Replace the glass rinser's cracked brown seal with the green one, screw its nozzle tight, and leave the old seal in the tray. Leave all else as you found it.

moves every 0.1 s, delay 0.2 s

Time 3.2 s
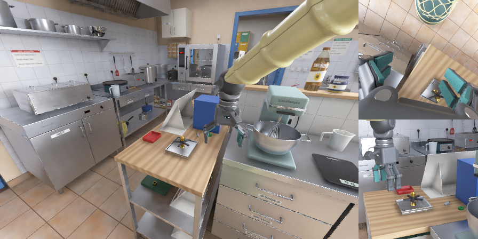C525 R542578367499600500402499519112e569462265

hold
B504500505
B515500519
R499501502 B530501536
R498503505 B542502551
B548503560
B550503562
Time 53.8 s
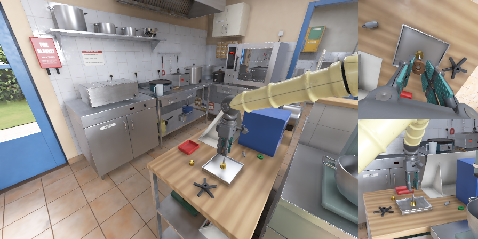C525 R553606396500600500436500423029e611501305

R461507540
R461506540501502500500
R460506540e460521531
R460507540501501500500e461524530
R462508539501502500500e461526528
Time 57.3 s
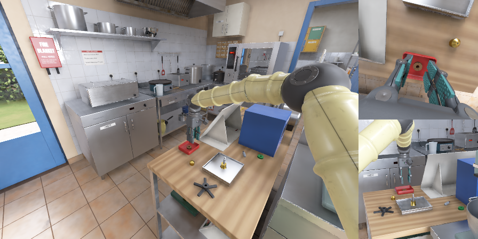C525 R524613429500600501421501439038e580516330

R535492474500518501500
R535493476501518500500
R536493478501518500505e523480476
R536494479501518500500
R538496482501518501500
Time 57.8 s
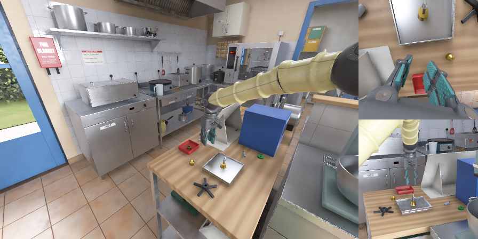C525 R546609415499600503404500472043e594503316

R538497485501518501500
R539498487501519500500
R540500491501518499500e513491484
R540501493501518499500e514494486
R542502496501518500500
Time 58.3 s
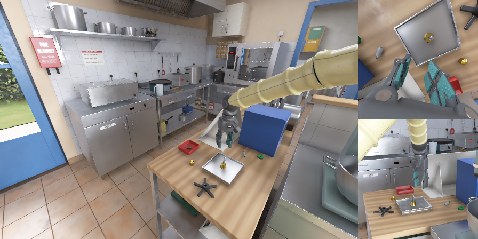C525 R564609409500600506400500503043e603496305

R542503498501518500500
R542504500501518499500
R542505502501518499507
R543505504502518499500e507502497
R544506504502519499500e508503498
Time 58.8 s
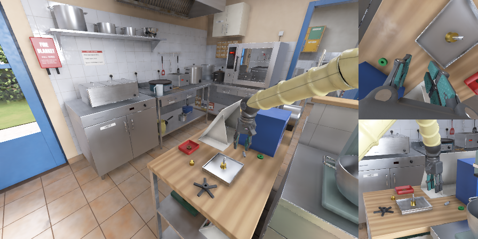C525 R587611408502600508407499536043e608494301

R544506503501518499500e506504500
R542506504501517499500e505504502
R537509505501516499500e504507505
R530512506500513499500e504509507
R521514506500507499500
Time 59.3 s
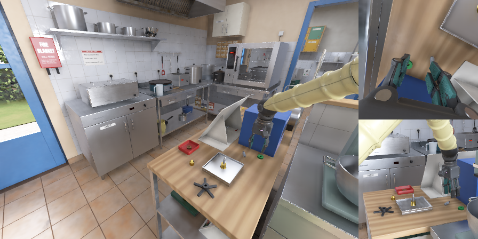C525 R610615411506599508423499564050e612497301

R512513506
R505508503
R501502501
hold
hold
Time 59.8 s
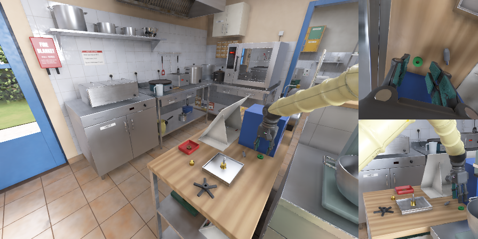C525 R616620413507599508427500569050e613501304

R501508502
R503517503
R504524504
R504525504
R502520502
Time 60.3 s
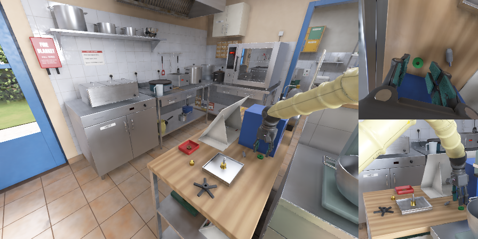C525 R617626414507599508427500568050e613504307

R500513501
R499505501
hold
hold
R500500499500500500475
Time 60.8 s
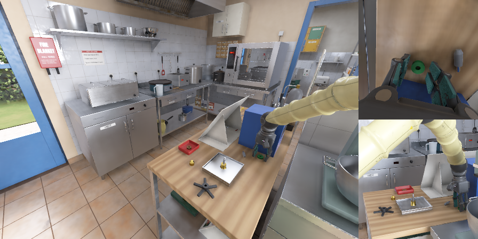C525 R618633415507599508427500568050e613508310

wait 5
R499499500500500500495
hold
hold
hold
hold
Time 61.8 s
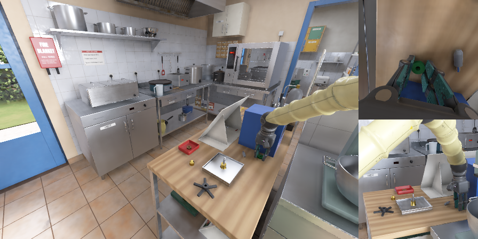C525 R618633415507599508427500568029e613508310

hold
R497491497e502496495
R494481494e500489490
R488468489e495479484
R480460485e492473479
R471461483500495500500
R463469482499490500500
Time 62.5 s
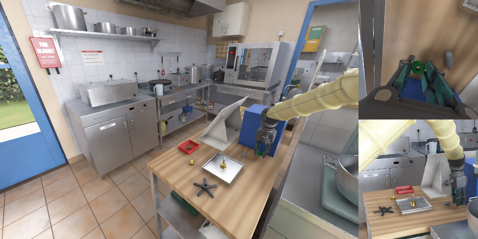C525 R613621410507599508427499568029e612499303

R456479483499486500500
R450487484499483500500e491485489
R447491484499481500500e493488491
R447493484500481500500e492490493
R446494483500482501500
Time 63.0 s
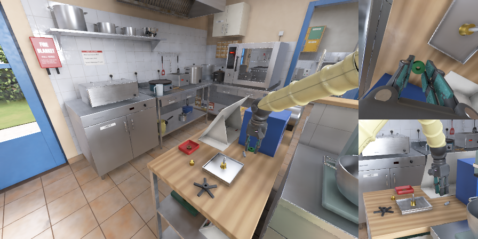C525 R589610401506599510412500547029e606489295

R446494483499482501500
R448495485499482501500
R453499486499483500500e493498501
R469507491500486500500e499503504
R485514495500489501500e503506507
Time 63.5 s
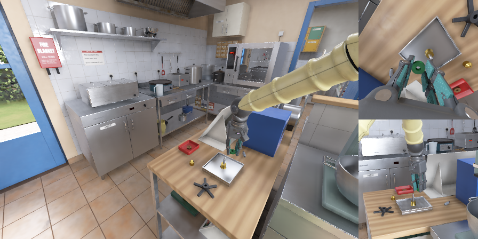C525 R561607393502599510401501515029e600484293

R495511499e504505505
R499505500
hold
hold
R500502500
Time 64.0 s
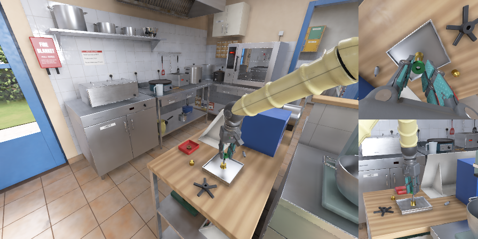C525 R557611391500599511400500505029e601486295

R499505500
R499507500
R500507500
R500509500
R500511500
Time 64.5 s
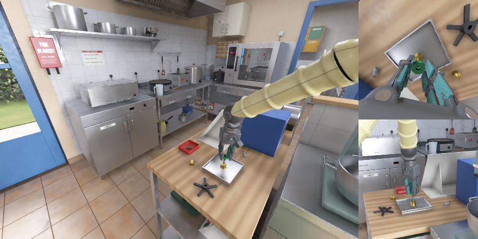C525 R557614391501599511400500506029e600487297

R499512500
R499512500
R499512500
R500512500
R500511500
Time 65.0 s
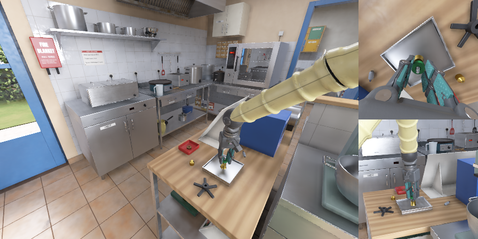C525 R557620392501599511400500506029e598489300

R500508500
R500504499
hold
R499501500
Re503503501
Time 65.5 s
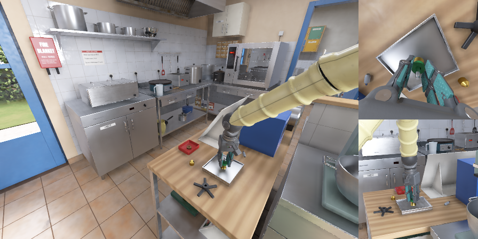C525 R557623392500599511400500506029e598490301

hold
hold
R500500500
hold
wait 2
R499500500500500500521
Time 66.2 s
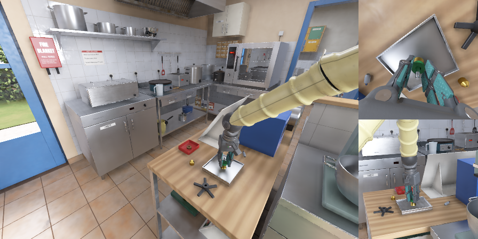C525 R557623392500599511400500506029e599490301

hold
hold
hold
R500499500
R500493500
R500485500499500500500
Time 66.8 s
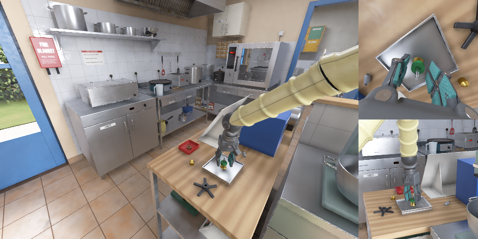C525 R557623392500599511400500506050e599490301

R500475500
R499468500498499500500
R496467497498498500500
R493473493498497500500e505493488
R488483488499492499500e505495491
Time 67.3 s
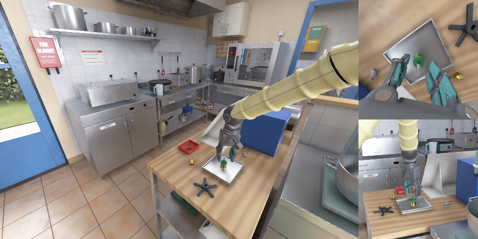C525 R557612392500600509400500505050e600486296

R483494483499486499500
R479502478498482499500
R477504477498482499500
R476505476498482499500
R476505476498482499500
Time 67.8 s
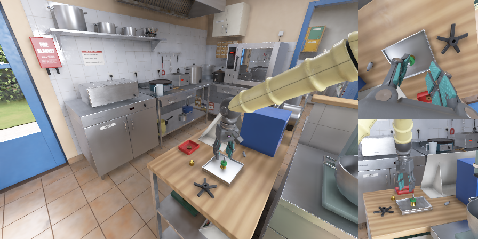C525 R548607382500600506402501479050e602485292

R477505476498482499500e503502500
R477504476498482500500
R478506477498481500500
R479508479498482500500
R482513483498482500500
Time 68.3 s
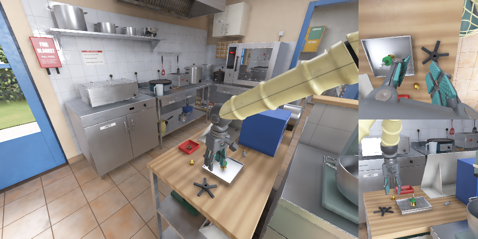C525 R536609370500600504413502451050e602485292

R487518487498482500500
R493520492498484500500
R496519495498487500500e506514514
R498512498499492500500
R499504500
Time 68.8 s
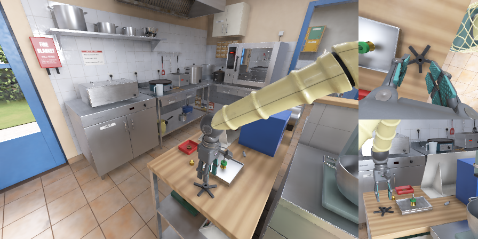C525 R529618363500600500435500424050e603490298

hold
hold
R500507500
R500515500
R500520499
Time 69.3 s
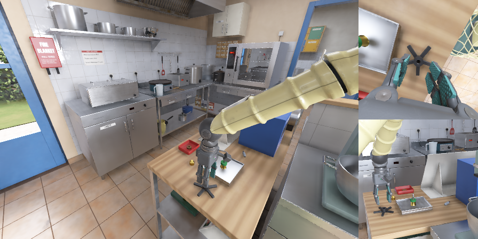C525 R529620363500600500436500423050e603491300

R500520500
R500517500
R500511500
hold
R499501499
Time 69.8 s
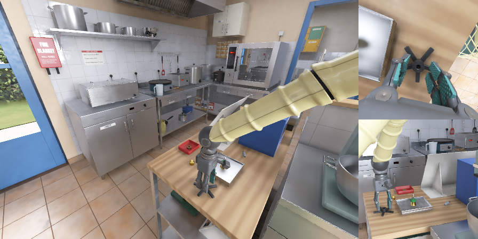C525 R529629362500600500436500423050e600493304

R499500500500500500473
R500500500e504503501
Re505503500
hold
hold
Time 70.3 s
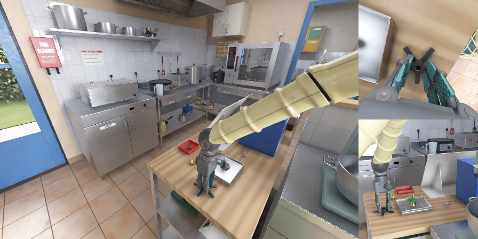C525 R529630362500600500436500423027e601494305

R499500500500500500494
hold
hold
R500491500
R500481500
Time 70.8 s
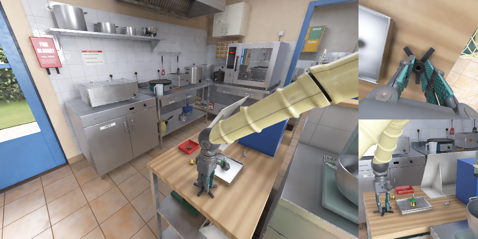C525 R529630362500600500436500423027e600494305

R501467501
R502458503
R509454510e517492480
R517459518e521498485
R527472528e520505493
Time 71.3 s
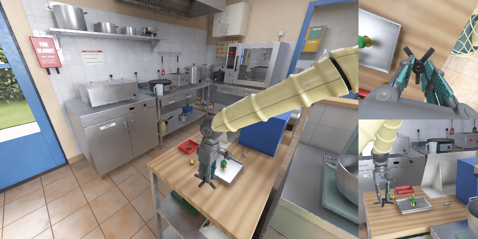C525 R531612364500600501436501423027e606489296

R533485535e518511501
R535494539e516515506
R536498539e514516508
R535502537
R531505533
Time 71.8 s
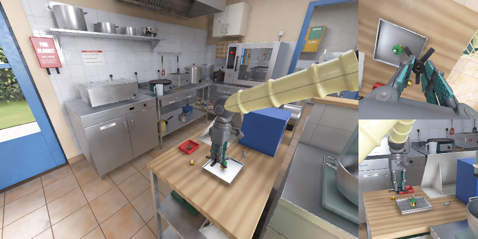C525 R548604382500600499436499423027e615495296

R520511522
R510515510
R503511503
hold
hold
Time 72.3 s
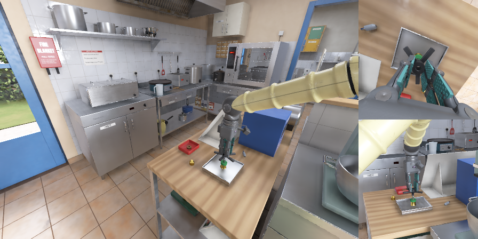C525 R557609392500600500436500423027e617501301

hold
R499502499
R499505499
R499507500
R500508500
R500510500
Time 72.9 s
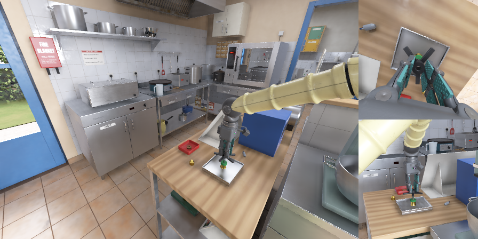C525 R557611392500600500436500423027e617501301

R500512500e503507505
R500512500
R500512500
R499510499
R499507499
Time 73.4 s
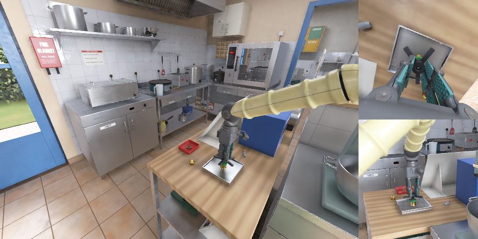C525 R557616392500600500436500423027e617504304

R500504500
hold
hold
R500500500
hold
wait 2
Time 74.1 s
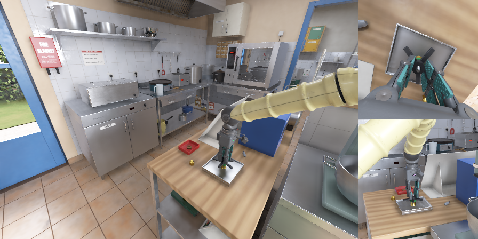C525 R557619392500600500436500423027e617504304

R500500500500500500523
hold
hold
hold
R499496500
R499489500
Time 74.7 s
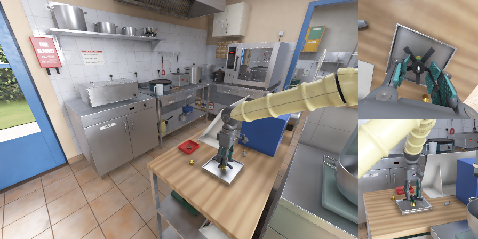C525 R557619392500600500436500423050e617504304

R499480500
R498472500
R490472502
R475482505e486495505
R461493509e476499515
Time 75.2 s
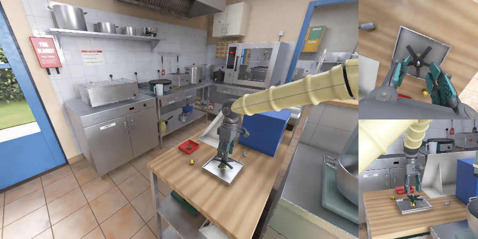C525 R554607393500600500436500423050e616500301

R453502511e468501522
R449506511e464502524
R447508511e462504524
R450511511e463506523
R457519509e468510522
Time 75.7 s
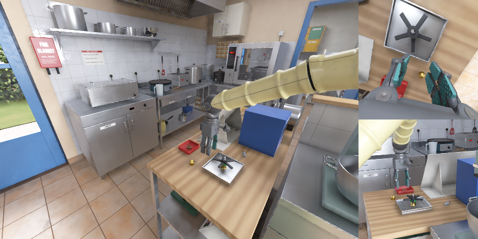C525 R529609398500600500436500423050e599500312

R468524507
R483524503
R494517501
R500508500
hold
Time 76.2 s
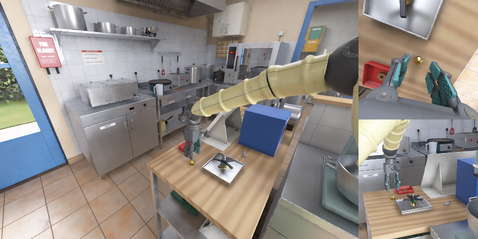C525 R517619401500600500436500423050e587505320

R500500500
hold
R500502500
R500510500
R500519500
R500525500
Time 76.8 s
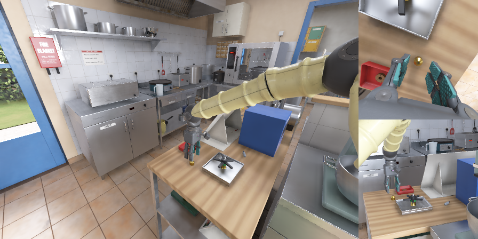C525 R517622401500600500436500423050e587506321

R500523500e500512509
R499518499e501510507
R499511500e499505504
R500504500
hold
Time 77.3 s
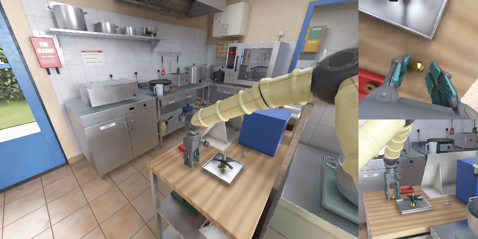C525 R517632401500600500436500423050e586511325

hold
R500500500500500500466
R499500500
hold
hold
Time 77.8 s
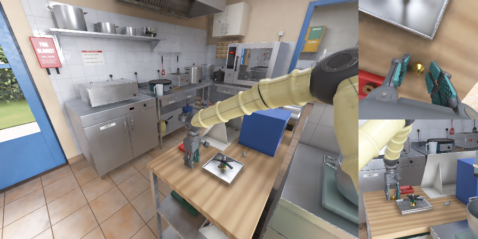C525 R517632401500600500436500423024e586511325

hold
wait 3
R500490500500497500500
R500479500500494500500
R501465499500489500500
R504456498500485500500e516489486
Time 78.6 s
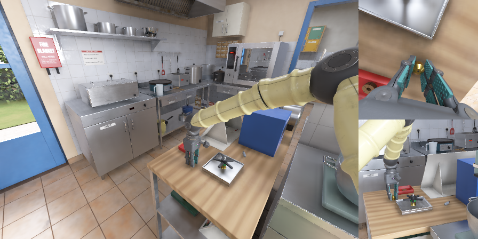C525 R517628401500600500440500420024e587510323

R512455497500482500500e524491484
R522462496500481500500
R533474493499482500500
R542484490499482500500
R549492489499482500500e545505480
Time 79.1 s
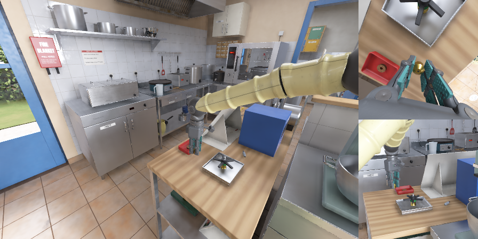C525 R524609399500600501465501406024e600505315

R553497488500482500500e547509479
R552501489500483499500e544511479
R547503490499483499500
R531510493499486499500
R515515496500491500500
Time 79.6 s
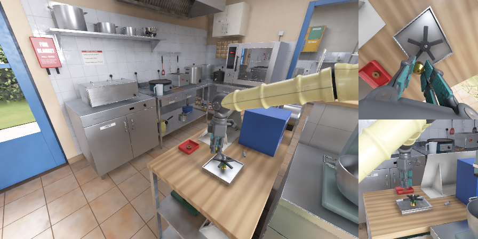C525 R551606393500600501497501400024e623509304

R504511499500495500500
hold
hold
hold
hold
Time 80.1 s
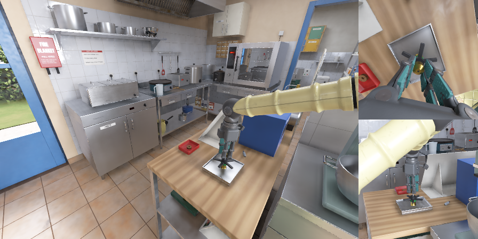C525 R557610392500600500510500400024e627512303

R499502499
R499505499
R500507499
R500507500
R500506500
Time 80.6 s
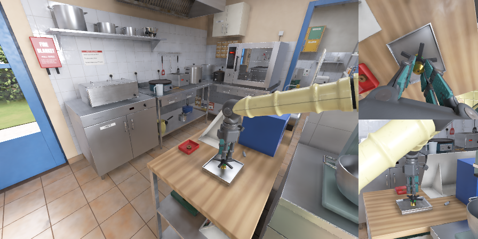C525 R557612392500600500510500400024e627512303

R499505500
R499503500
hold
hold
R499501500500512500500e497498501
R499501500500525500500
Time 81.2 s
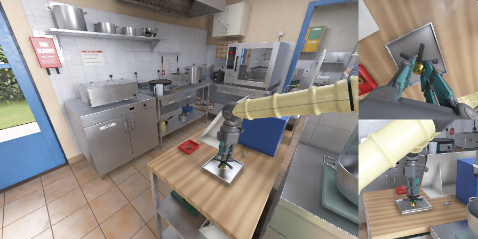C525 R557614392500600500510500400024e627513304

R499501500500538500500
R499501500500547500500e482481498
R499501500500551500500
R499501500500552500500e477479498
R499501500500552500500
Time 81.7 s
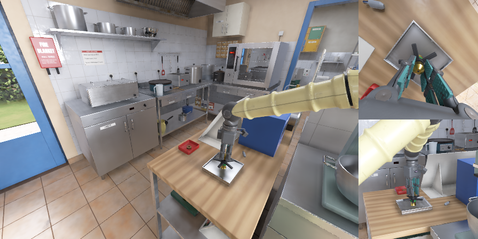C525 R557614392500600500451500413024e620505303

R499501500500552500500e472478497
R499501499500552500500
R498501499500552499500e468479498
R498501499500552499500
R498501499500552500500
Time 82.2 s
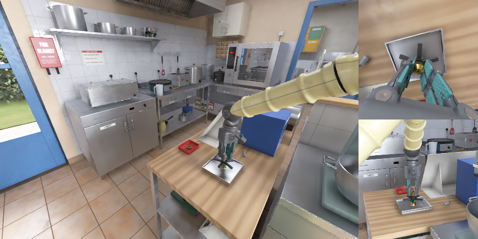C525 R557614392499600500400500491024e605493301

R498501499500552500500e461482498
R498501499500553500500
R498501499500552500500e459486498
R498501499500552500500
R498501499500552500500e457489499
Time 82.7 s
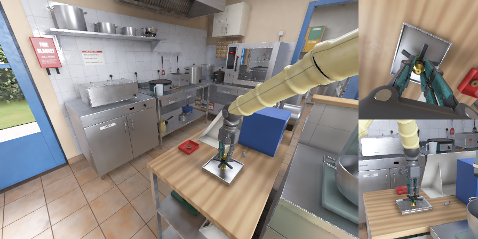C525 R557615392500600500436500577024e585484300

R498500499500552499500
R498500499500552499500e454493500
R498500499500552499500
R498500499500552499500
R498500499500550499500e456500500
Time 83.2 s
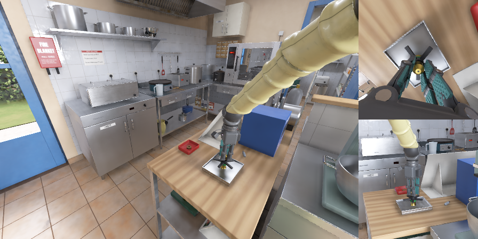C525 R557615392499600500527500596024e562479299

R498500499500538499500
R498500500500525500514
R498500500500513500510
hold
hold
